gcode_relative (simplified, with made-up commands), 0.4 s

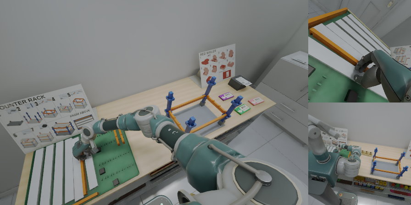R 504 205 885, 0 0 -100, -4 100 0, 11, tips 15 34 124, 24 60 126, 6 60 125, -9 40 66, -21 39 60. Base. Head -26 48. Camera 124 -37 1605, 60 -30 -75, -44 -90 0

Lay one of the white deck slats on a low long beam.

G91 G1 X-6.1 Y-13.3 Z-0.5 A0.1 B0.1 C-1.4 S12.4
